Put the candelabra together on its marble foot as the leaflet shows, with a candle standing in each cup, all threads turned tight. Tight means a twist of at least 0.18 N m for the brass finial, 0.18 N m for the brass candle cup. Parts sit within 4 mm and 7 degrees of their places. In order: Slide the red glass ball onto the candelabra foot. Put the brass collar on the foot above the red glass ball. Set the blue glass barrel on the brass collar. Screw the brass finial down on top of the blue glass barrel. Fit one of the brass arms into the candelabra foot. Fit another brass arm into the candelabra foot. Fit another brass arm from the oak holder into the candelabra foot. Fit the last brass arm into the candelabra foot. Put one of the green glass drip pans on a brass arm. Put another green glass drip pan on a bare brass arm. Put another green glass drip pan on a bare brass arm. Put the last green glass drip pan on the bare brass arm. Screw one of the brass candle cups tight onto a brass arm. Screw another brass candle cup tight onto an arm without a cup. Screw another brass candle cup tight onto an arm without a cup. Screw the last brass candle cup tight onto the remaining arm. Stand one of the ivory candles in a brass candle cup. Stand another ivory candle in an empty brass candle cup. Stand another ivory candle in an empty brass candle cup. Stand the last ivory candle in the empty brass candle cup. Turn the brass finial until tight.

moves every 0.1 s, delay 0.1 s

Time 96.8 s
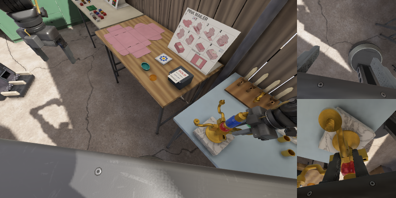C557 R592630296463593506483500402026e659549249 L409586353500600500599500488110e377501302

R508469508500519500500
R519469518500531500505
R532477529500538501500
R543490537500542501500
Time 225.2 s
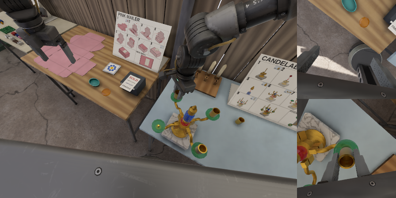C557 R534620333500600500486500599029e581512317 L409586353500600500599500488110e378501301

R500500500500567501500e508509503
R500500500500567501500
R500500500501567500500
R500500500501567500500
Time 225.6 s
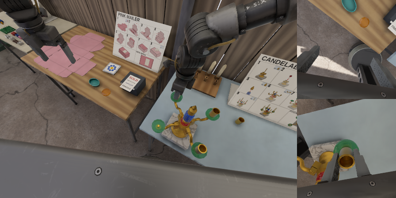C557 R534620333500600499567500574029e584516318 L409586353500600500599500488110e378501301

R500500500501567500500e505508502
R500500500500567500500
R500500500500567500500
R500500500500568500500e505509502
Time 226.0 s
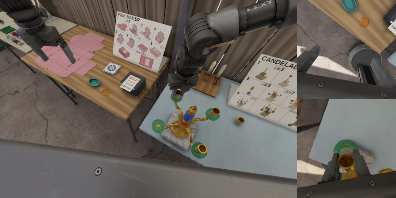C557 R535620334500600500600500496029e586520319 L409586353500600500599500488110e378501301

R500500500501568500500
R500500500501567500500
R500500500501567501500e505509502
R500501500500567501500
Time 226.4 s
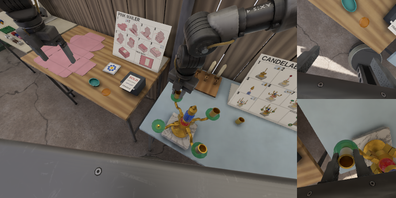C557 R535620334501600500560500420029e587523320 L409586353500600500599500488110e378501301

R500501500500567501500
R500501500500566500500e503509502
R500501500501567500500
R500500499501568500500
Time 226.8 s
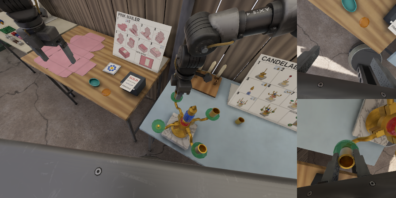C557 R535620334500600499477499403029e589526321 L409586353500600500599500488110e377501301

R500500499501568500500e505508501
R500501500500567500500e502502500
R500501500500553500500e498494499
R500501499500531500500
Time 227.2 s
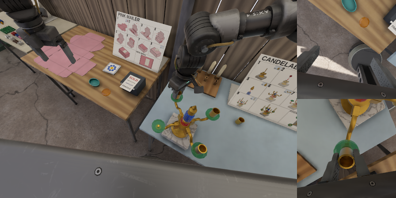C557 R534620334500600500410500456029e589527321 L409586353500600500599500488110e377501301

R500500499
hold
hold
R500500499500500500510
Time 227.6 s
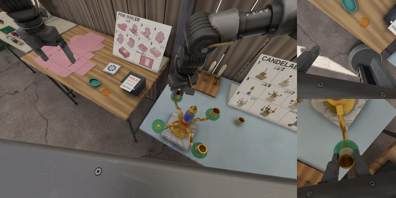C557 R534620334500600500404500472029e589527321 L409586353500600500599500488110e378501301

R500500499500500500508
hold
hold
R500500500501495500500
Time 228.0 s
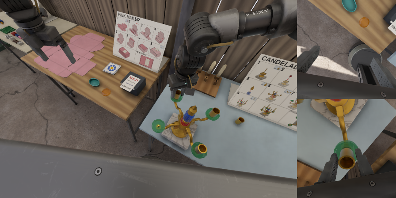C557 R534620333500600500404500472037e589527321 L409586353500600500599500488110e378501302

R500500500500475500500
R501500500500452500500e498492498
R500500500500437500500
R500500500500433500500
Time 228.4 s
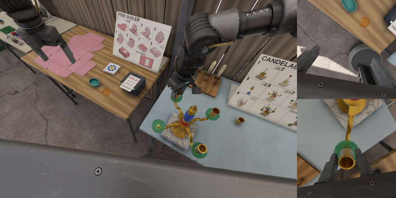C557 R535620333500600500430500428037e588525320 L409586353500600500599500488110e378501301

R500500500500434500500e496490498
R500499500500433500500
R500499500500432500500
R500500500500433500500e495491498
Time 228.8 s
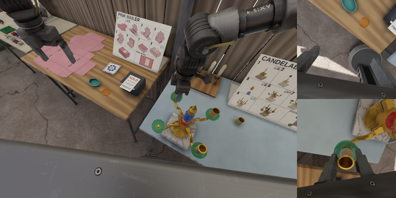C557 R534620333500600500511500401037e587521320 L409586353500600500599500488110e378501301

R501500500500434500500
R500500500500433500500
R500500500500432500500e494490497
R500500500500432500500
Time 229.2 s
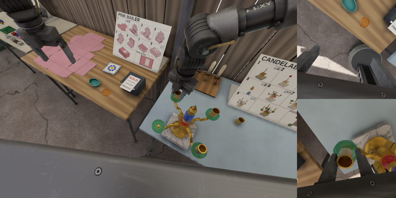C557 R534620334500600500584500446037e585518319 L409586353500600500599500488110e378501301

R500500500500434500500
R500499500500433500500e494490497
R500499500500433500500
R501500500500432500500
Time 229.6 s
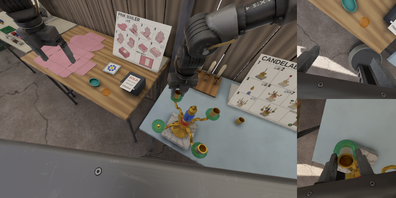C557 R534620334500600500595500531037e582514318 L409586353500600500599500488110e378501301

R500500500500434500500e494491497
R500500500500434500500
R500500499500433500500
R500500499500433500500e501500500
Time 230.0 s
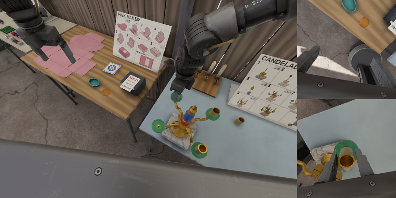C557 R534620334500600500537500593037e580511317 L409586353500600500599500488110e378501301

R500500500500433500500
R500500500500438500463
R501499500500457500500
hold
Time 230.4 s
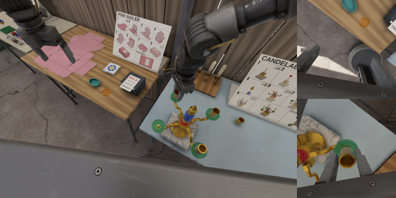C557 R534620334500600501461500592030e579510316 L409586353500600500599500488110e378501301

hold
R501500500500504500500
R501501500500525500500
R500501500500548500500e504505502
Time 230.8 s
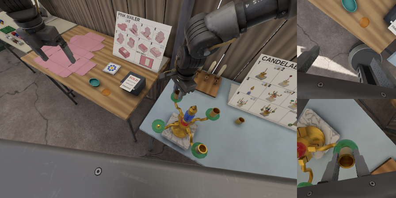C557 R535620334500600500466500594029e580511316 L409586353500600500599500488110e378501301

R499500499500563501500
R499500499500567501500
R500500500501568500500
R500501500500568500500e505509503
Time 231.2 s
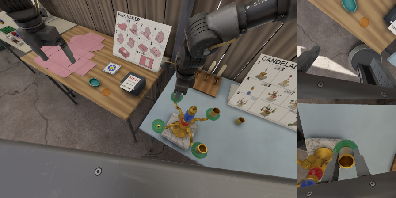C557 R534620333500600500549500587029e583514318 L409586353500600500599500488110e378501301

R500500500501567500500
R500500500501567500500
R500500500501567500500
R500500500500567500500e505510503
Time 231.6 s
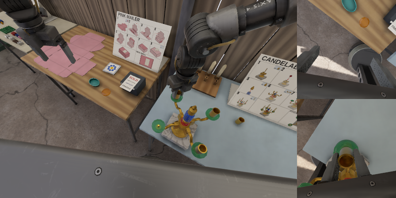C557 R535620333500600500598500518029e585518319 L409586353500600500599500488110e378501301

R500500500500567501500
R500500500500567501500e505506501
R500500500501567500500
R500500500500567500500
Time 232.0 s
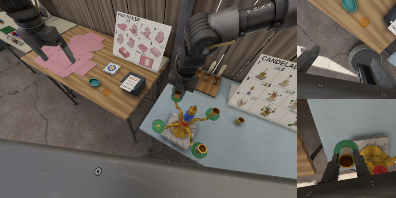C557 R535620333500600500576500435029e586521319 L409586353500600500599500488110e378501301

R499501500500567500500
R500501500500568500500e505509502
R500501500501567500500
R500501500501567500500
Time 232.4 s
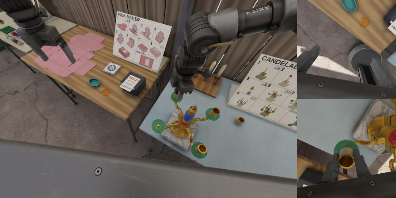C557 R534620334500600499498499400029e588524320 L409586353500600500599500488110e378501301

R500501499501567500500e505509502
R500501499501567500500
R500501499501567500500
R500501499500563501500e504509501
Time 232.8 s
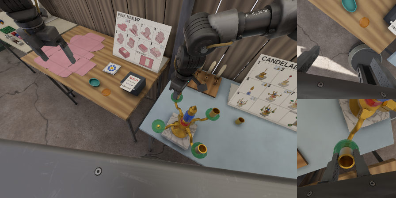C557 R534620334501600500422501438029e589528321 L409586353500600500599500488110e378501301

R500501499500543501500
R501501499
R501501499500504500500
hold
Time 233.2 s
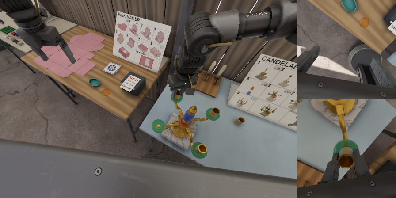C557 R534620334500600500404500472029e590529321 L409586353500600500599500488110e378501301

hold
R500501499500499500510
R500501499500499500508
hold
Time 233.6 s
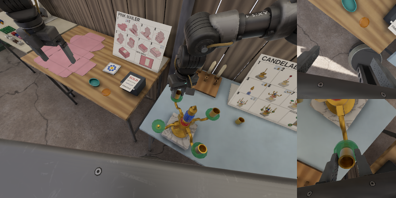C557 R534621334500600500404500472039e590529321 L409586353500600500599500488110e378501301

hold
R500499500500487500500
R500499500500464500500
R500500500500443500500
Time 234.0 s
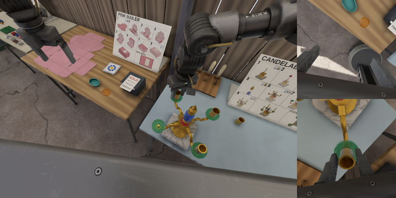C557 R534620334500600500411500454037e590529321 L409586353500600500599500488110e378501301

R500500500500435500500e497490498
R500500500500433500500
R500500500500432500500
R500500499500433500500e497491498
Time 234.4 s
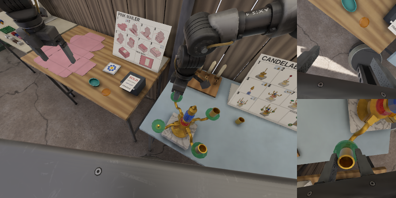C557 R534620334500600500478500402037e588526321 L409586353500600500599500488110e378501301

R501500499500433500500
R500500500500433500500
R500500500500432500500e496490498
R500500500500433500500
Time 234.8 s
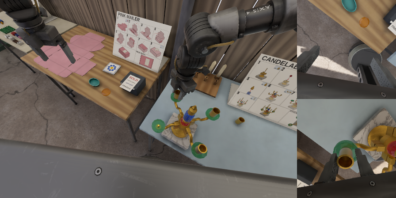C557 R534620334500600500561500421037e587522320 L409586353500600500599500488110e378501301

R500499500500433500500
R500499500500433500500e495489497
R500500500500432500500
R501500500500433500500
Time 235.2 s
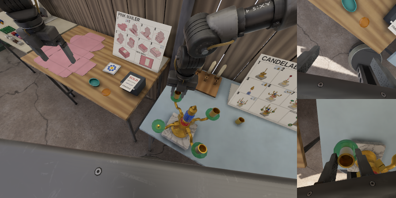C557 R534620334500600500600500497037e585518319 L409586353500600500599500488110e378501301

R500500500500433500500e495492498
R500500500500433500500
R500500500500433500500e494489497
R500500500500433500500
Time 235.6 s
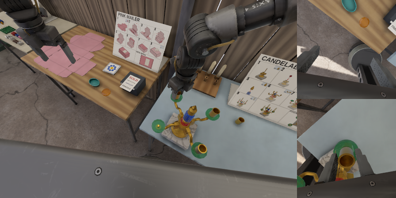C557 R534621334500600500565500576037e583515318 L409586353500600500599500488110e378501301

R500499500500433500500
R500499500500433500500e493490496
R500500500500433500500
R500500499500446500463
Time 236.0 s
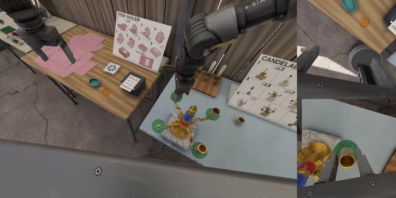C557 R534620334500600500483500599037e580511317 L409586353500600500599500488110e378501301

R500500499500469500500
hold
R501500500
hold
